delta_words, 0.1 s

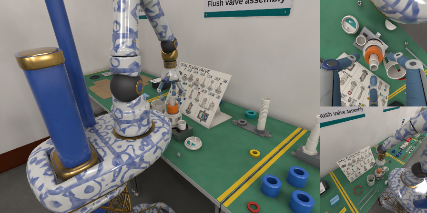R 27 392 872, 0 100 -2, -71 1 70, 73, tips 0 -45 146, 39 22 147, -38 22 146. Base. Camera 593, -4 45 89, 100 8 0

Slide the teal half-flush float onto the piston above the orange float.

R right 19 up 53 away 3 ccw 1 open 1t500500500i500500500m500500500
